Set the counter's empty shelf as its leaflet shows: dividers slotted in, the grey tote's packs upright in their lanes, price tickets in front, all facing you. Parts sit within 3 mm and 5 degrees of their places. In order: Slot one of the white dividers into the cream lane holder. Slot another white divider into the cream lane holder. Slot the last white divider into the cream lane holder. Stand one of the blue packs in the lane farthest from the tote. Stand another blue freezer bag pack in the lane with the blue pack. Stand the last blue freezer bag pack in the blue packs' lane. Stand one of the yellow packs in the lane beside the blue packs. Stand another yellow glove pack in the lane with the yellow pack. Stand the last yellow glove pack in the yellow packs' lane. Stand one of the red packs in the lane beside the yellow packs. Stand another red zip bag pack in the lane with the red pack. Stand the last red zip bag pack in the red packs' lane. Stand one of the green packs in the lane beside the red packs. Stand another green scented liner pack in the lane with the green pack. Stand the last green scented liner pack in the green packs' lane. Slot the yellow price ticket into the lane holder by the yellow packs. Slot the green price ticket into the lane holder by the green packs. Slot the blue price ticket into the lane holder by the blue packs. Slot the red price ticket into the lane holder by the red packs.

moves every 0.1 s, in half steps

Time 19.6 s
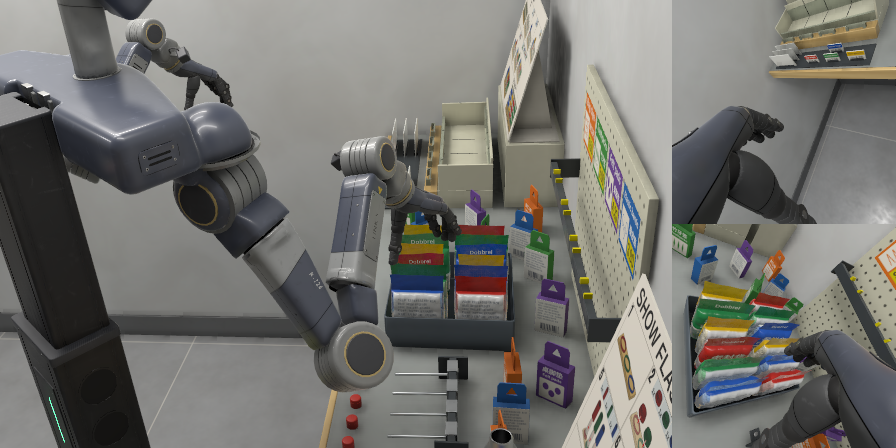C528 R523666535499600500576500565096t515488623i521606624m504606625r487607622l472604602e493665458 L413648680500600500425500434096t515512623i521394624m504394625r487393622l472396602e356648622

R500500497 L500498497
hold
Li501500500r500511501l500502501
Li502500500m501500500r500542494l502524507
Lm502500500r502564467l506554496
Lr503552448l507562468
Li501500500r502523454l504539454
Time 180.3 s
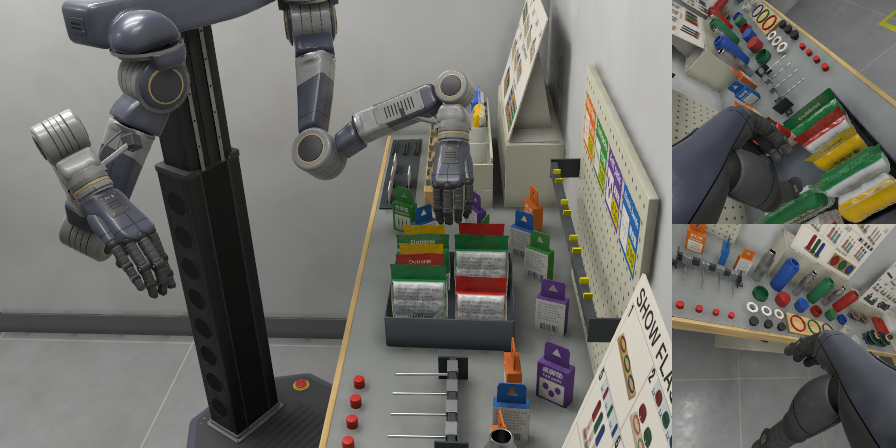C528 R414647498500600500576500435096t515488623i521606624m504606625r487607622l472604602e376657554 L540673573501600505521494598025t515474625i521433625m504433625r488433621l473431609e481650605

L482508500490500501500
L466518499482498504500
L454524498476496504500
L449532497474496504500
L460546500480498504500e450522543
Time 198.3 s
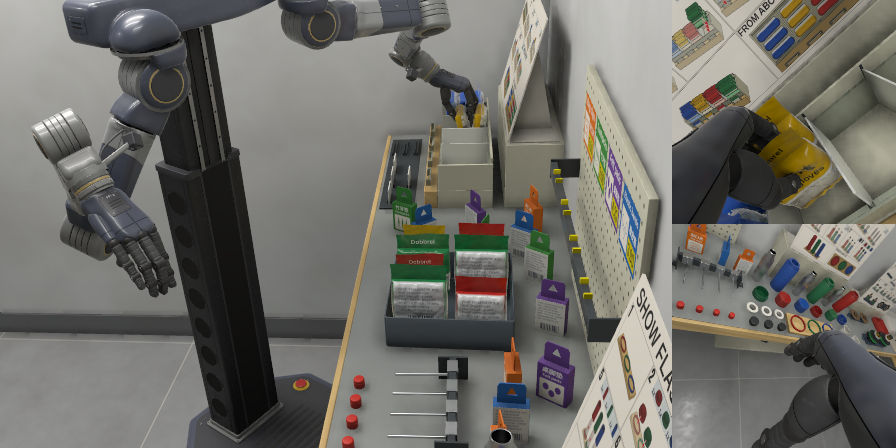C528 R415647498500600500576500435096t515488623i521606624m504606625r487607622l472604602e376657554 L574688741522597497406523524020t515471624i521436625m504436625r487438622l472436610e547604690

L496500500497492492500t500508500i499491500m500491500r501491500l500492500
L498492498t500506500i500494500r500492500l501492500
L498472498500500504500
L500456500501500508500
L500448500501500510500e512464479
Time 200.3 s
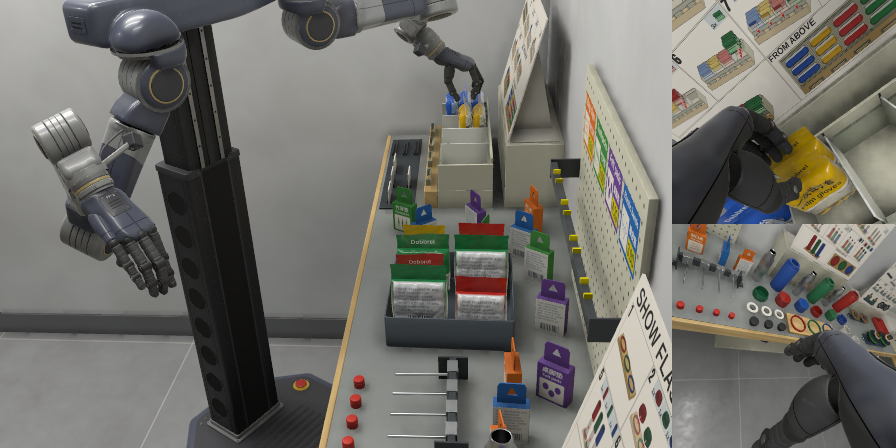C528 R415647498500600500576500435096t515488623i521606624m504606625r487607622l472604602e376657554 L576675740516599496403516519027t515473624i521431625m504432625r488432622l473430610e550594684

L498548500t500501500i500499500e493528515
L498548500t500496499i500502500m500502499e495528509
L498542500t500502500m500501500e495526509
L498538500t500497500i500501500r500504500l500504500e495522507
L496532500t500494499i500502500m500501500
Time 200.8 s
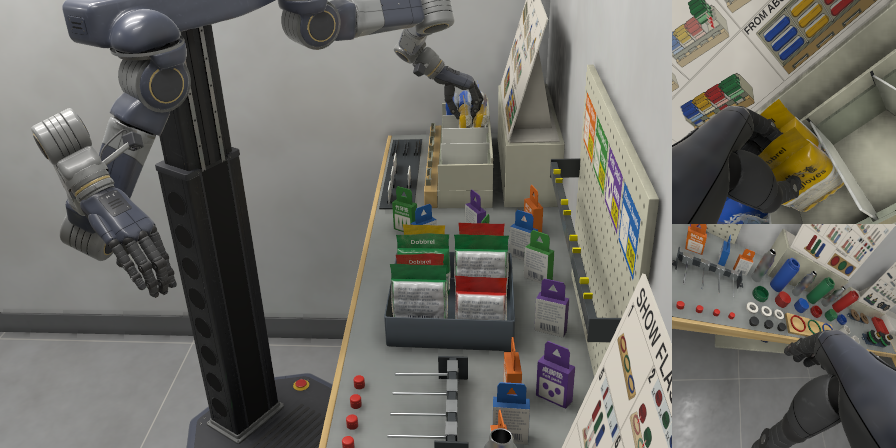C528 R415647498500600500576500435096t515488623i521606624m504606625r487607622l472604602e376657554 L576687740517599496403517519023t515471624i521432625m504434625r488434622l473432610e549602687

L496518500t501491498i500503499
L498506500t500494499m500501500r500502500l500502500
Lt500498500l500502500
Lt500498500i500501500
Lt501494499i500504500m500502500r500501500
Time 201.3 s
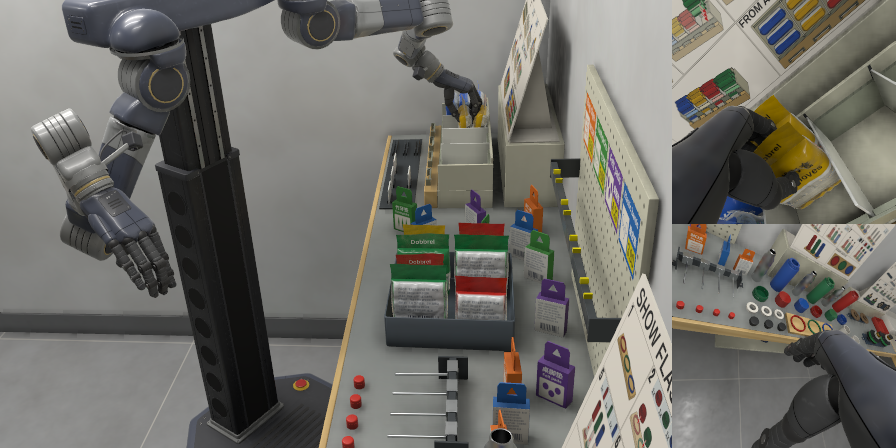C528 R415647498500600500576500435096t515488623i521606624m504606625r487607622l472604602e376657555 L576689740517599496403517519018t515467623i521434624m504435625r488437622l473435610e548604688

L500498500t501492498r500502500l500501500
L500484500m500502500
L498468500t500493498i500505499m500503500r500502500l500502500
L498456500t500493498m500503499r500502500
L496450500l500502500e505466493
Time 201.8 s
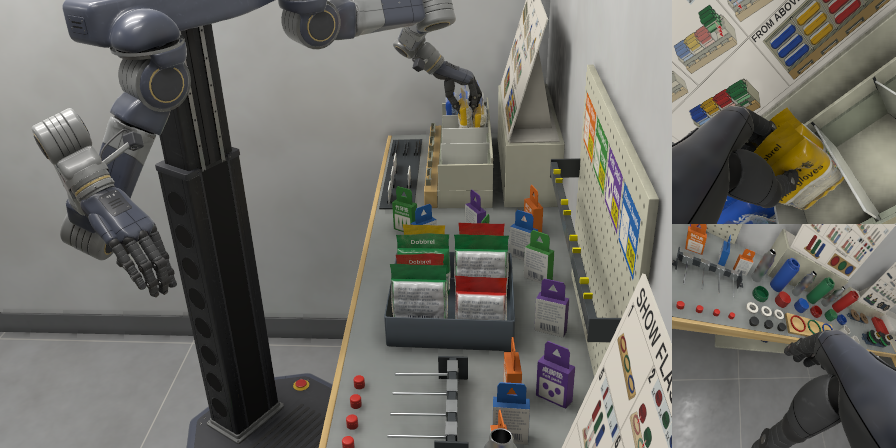C528 R415647498500600500576500435096t515488623i521606624m504606625r487607622l472604602e376657554 L576683740517599496403517519013t515464623i521436625m504437625r488439622l473437610e549600686

L496440500t501493498m500503499r500502500e505458493
L494434501i500504499
L494442501
L496458500l500501500
L498476500t500493498i500504499r500501499
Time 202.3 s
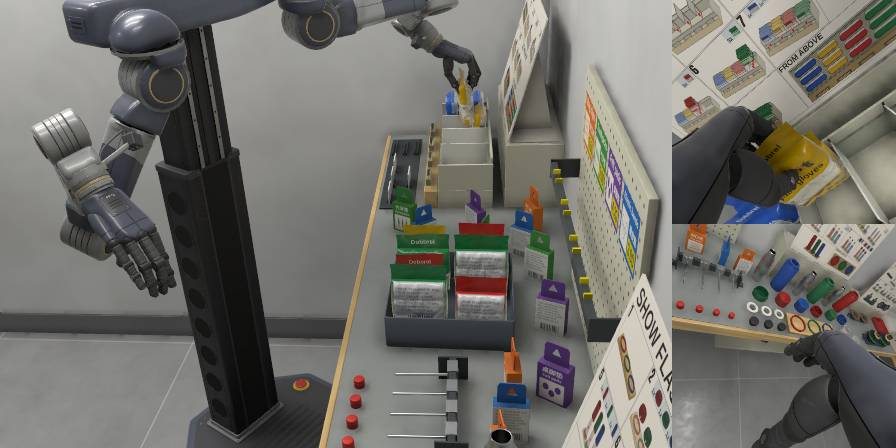C528 R415647498500600500576500435096t515488623i521606624m504606625r487607622l472604602e376657554 L575668740517599496403517519011t516464623i521437625m504438625r488440622l473439610e551591684

hold
hold
Lr500501500
Lt501493498m500503499
L496502500
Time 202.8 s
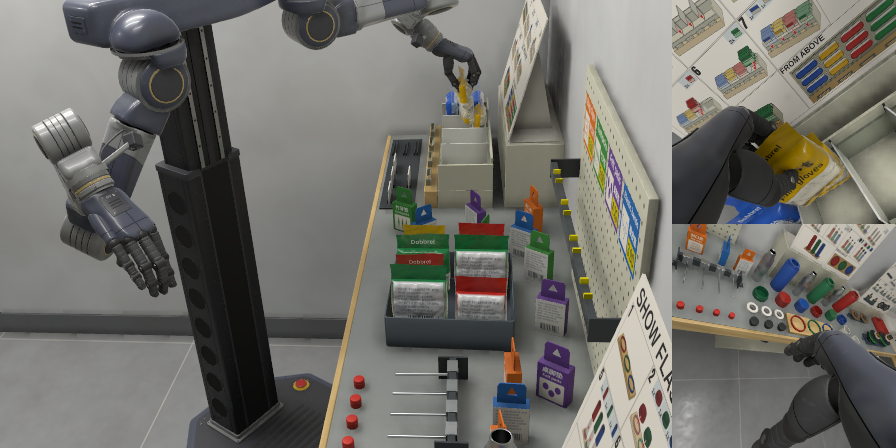C528 R415647498500600500576500435096t515488623i521606624m504606625r487607622l472604602e376657554 L575668740516599496403517519011t516463623i521437625m504438625r488441622l473439610e551591684

L492518501502508498500
L488538503504514498500i500504499r500501500e492522521
L486550503504516498500t500493498
L488554503504514496500
L492552503l500501500
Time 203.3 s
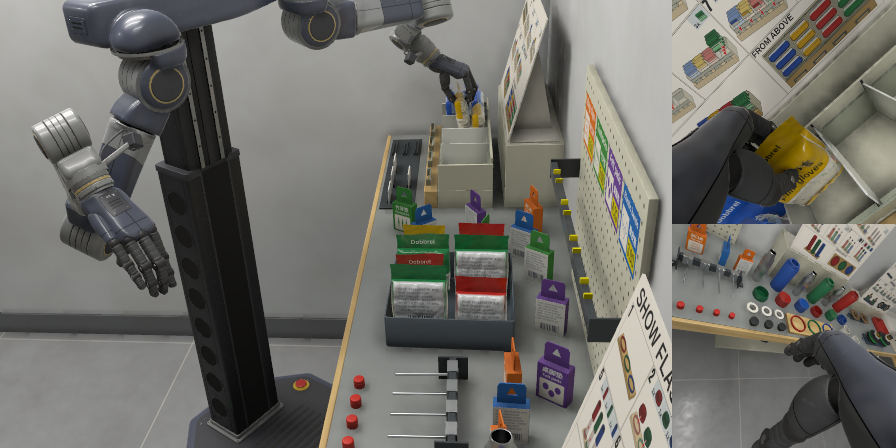C528 R415647498500600500576500435096t515488623i521606624m504606625r487607622l472604602e376657554 L573680741518598497407518531010t516463623i521437625m504438625r488441622l473439610e548599689

L496546500502502500500
L498538500t500492498i500505499e493518511
L500528500500500498500t500493498e493514511
L498514500499496494500t500496499i500503500m500501500r500499500l500498500
L498504500497490490500t500504500i500499500m500498500r500495500l500494500
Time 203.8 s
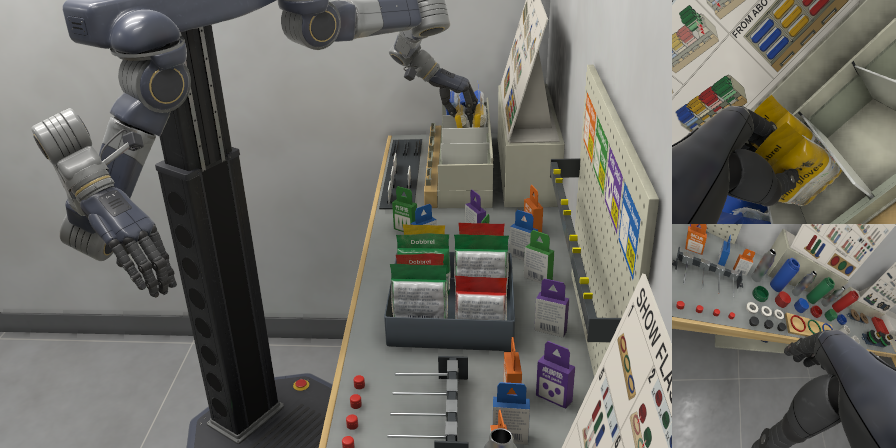C528 R415647498500600500576500435096t515488623i521606624m504606625r487607622l472604602e376657554 L574688741520598497407520530010t516463623i521438625m504438625r488441622l472440610e547605691

L498498500497488486500t499510501i500496500m500495500r500492500l500490500
L498498498497488486500t499508501i500497500m500497500r500494499l500494500
L498500498497492490500t500511500i499492500m500492500r500492500l500492500
L500496500t500507500i500494500m500494500
L500478500500498502500t500504500i500496500m500496500r500496500
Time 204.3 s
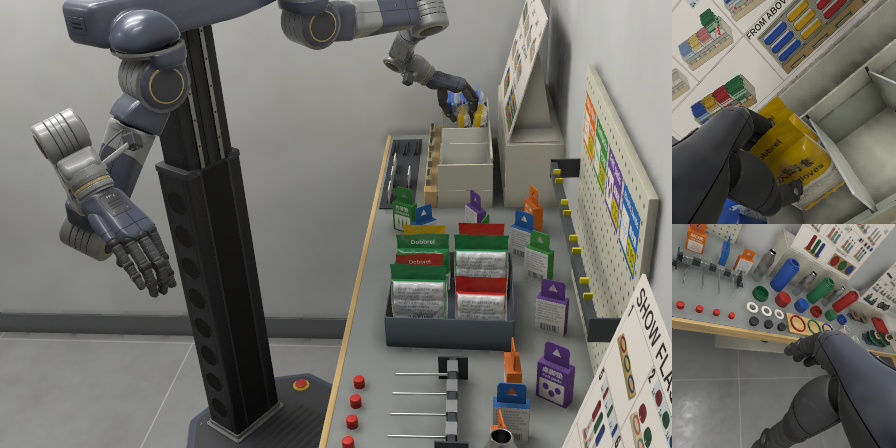C528 R415647498500600500576500435096t515488623i521606624m504606625r487607622l472604602e376657554 L574688741529596497407529522033t515477624i521429625m504429625r487429622l472428610e546604692

L500456500501498508500e512464483
L500444498501500514500e514454479
L502442498502500518500
L506448499502500524500
L508454499503500528500
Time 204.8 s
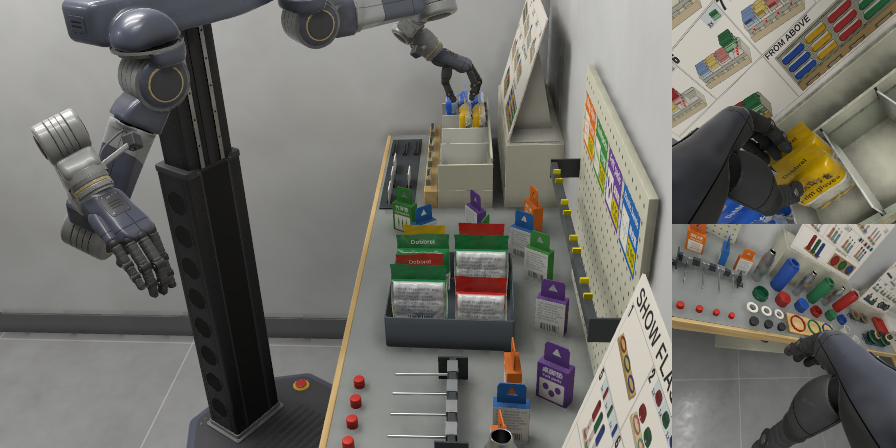C528 R415647498500600500576500435096t515488623i521606624m504606625r487607622l472604602e376657555 L575673741512599499403512522033t515477624i521429625m504429625r487429622l472427610e550595685

L508460499502500524500
L506470499502500518500
L502484500501500512500
hold
hold
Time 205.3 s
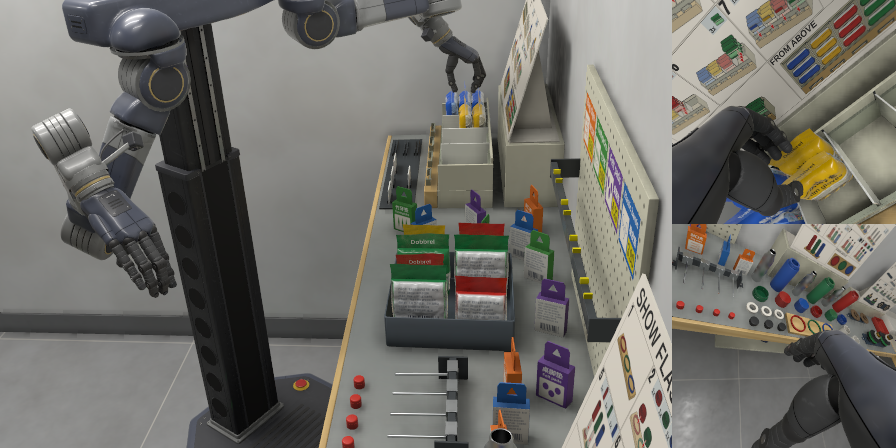C528 R415647498500600500576500435096t515488623i521606624m504606625r487607622l472604602e376657555 L576668741500600500402500521033t515477624i521429625m504429625r487429622l472427610e552592680

hold
hold
L496508500499500490500t500496500i500501500r500502500l500501500
L496518498496502482500t501491499i500504500m500501500r500504500l500503500e492502523
L496526498496504478500t500498500i500501500m501500500
L498530500496504478500t500495499i500503500m500502500
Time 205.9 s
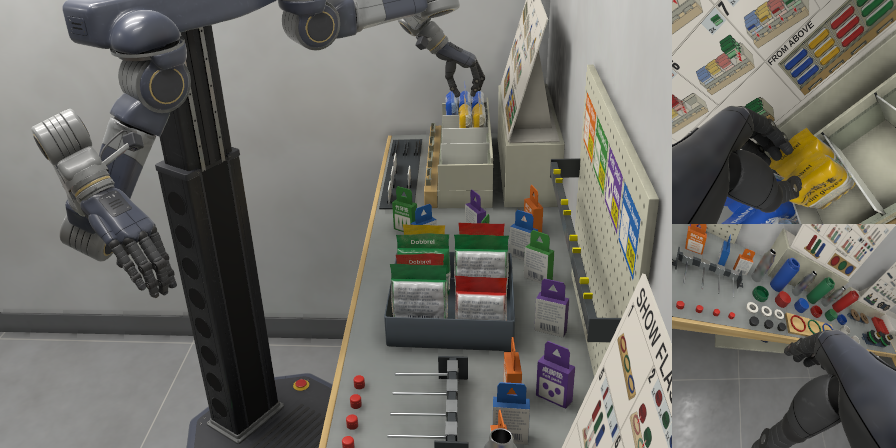C528 R415647498500600500576500435096t515488623i521606624m504606625r487607622l472604602e376657554 L576672740511599498403511523026t515472624i521431625m504430625r487432622l472429610e551593683

L496542500497502486500t500502500m500503500
L498550500497500494500t500498500m500501500
L498548500t500494499i500504499m500501500e493528513
L498542500t500501500i500501500m500501500e493522513
L498536500e495520507
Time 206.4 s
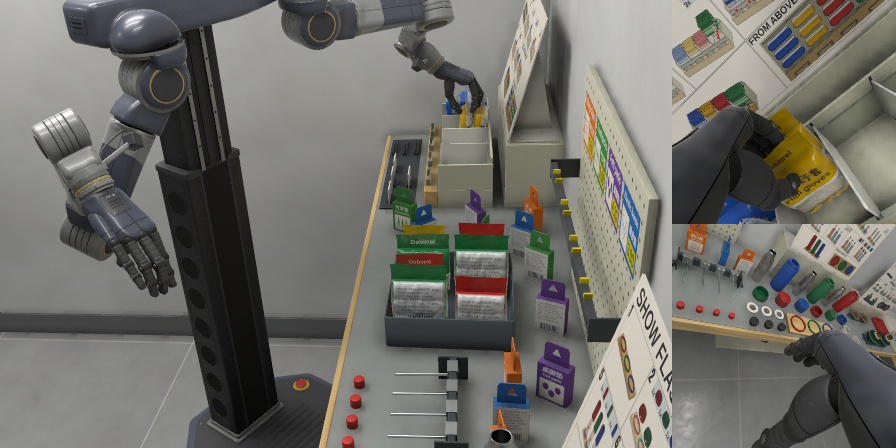C528 R415647498500600500576500435096t515488623i521606624m504606625r487607622l472604602e376657554 L576685740517598496404518523020t515469624i521435625m504432625r487433622l472430610e548601688

L496532498t500505501i500498500e495522509
L498520500t500503500i500499500
Lt500502500
Lm500499501
Lt500496500i500504500m500503500r500504500l500505500
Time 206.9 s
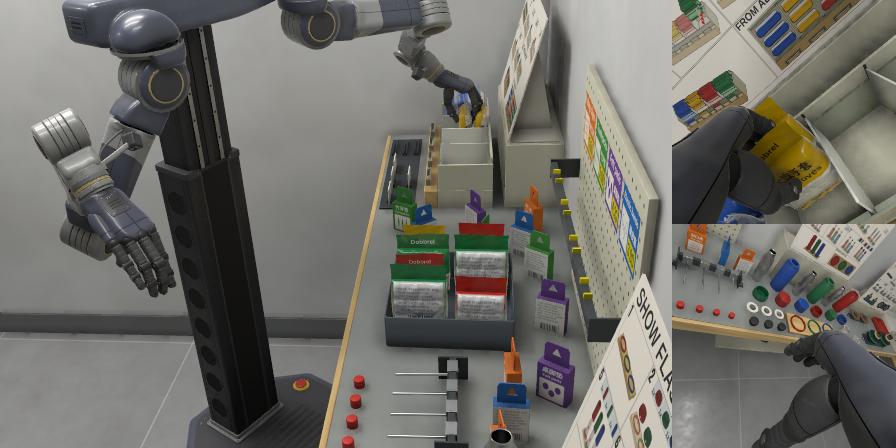C528 R415647498500600500576500435096t515488623i521606624m504606625r487607622l472604602e376657554 L576689740517598496404518523026t515474624i521433625m504434625r487433622l472430610e548604689

Lt500490500i500510500m500504500r500505500
L498500500i500505500m500504500r500505500l500506500
Lt500495500i500506500m500504501r500505500l500506500
Lt500494499m500504500r500504500
Lt501496499m500500499r500506500l500506500
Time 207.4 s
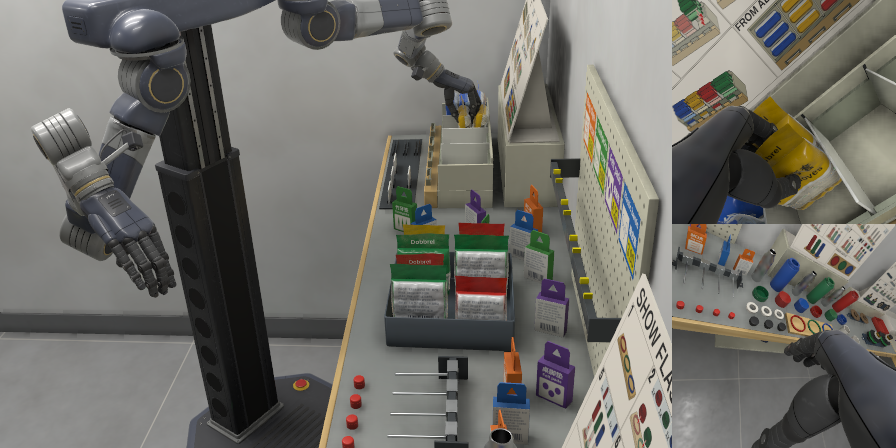C528 R415647498500600500576500435096t515488623i521606624m504606625r487607622l472604602e376657554 L576689740517598496404518523016t515470625i521438626m504439626r487439622l472438610e548604689

Lt501490497i499506498m500501499r500505500l500505500
Lt501486496i499508497m500502499r500504500
L498498500t501486496m500503499
L498484500i500507498
L500466500
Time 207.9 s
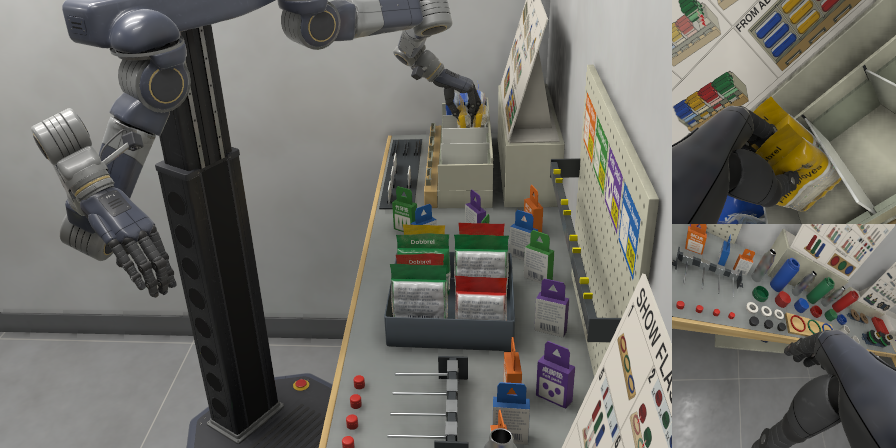C528 R415647498500600500576500435096t515488623i521606624m504606625r487607622l472604602e376657554 L576689740517598496404518523009t515465624i521441625m504440625r487444622l472443610e548603689

L500456500
L496448498e507468489
L494440501e505458493
L494434501
L496442500
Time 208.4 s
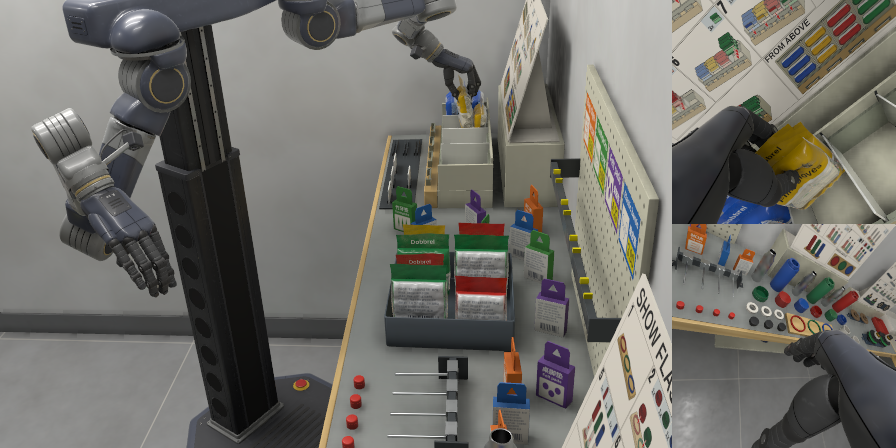C528 R415647498500600500576500435096t515488623i521606624m504606625r487607622l472604602e376657554 L576675740517598496404518523009t515465624i521441625m504440624r487444622l472443610e550594686

L496458500
L496478500
L498492500
hold
hold
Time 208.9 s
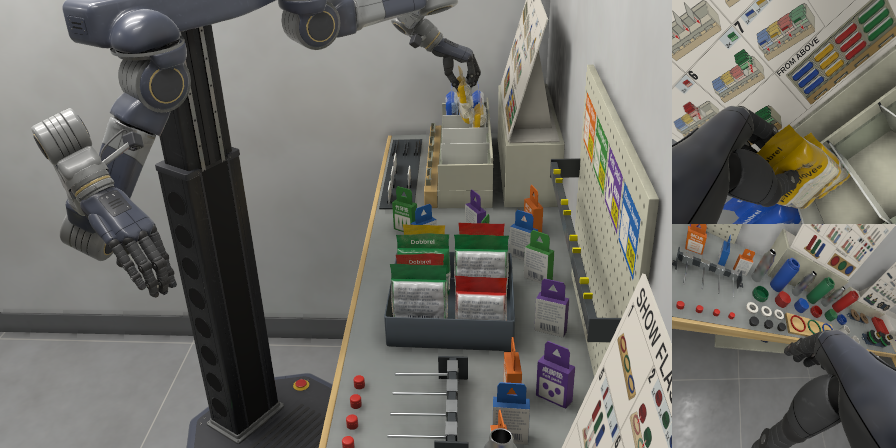C528 R415647498500600500576500435096t515488623i521606624m504606625r487607622l472604602e376657554 L575668740517598496404518523008t516464624i521441625m504441624r487444622l472443610e550591685

hold
hold
L492518501502506500500
L486540503504512500500e494524517
L486552503504514500500e490528521
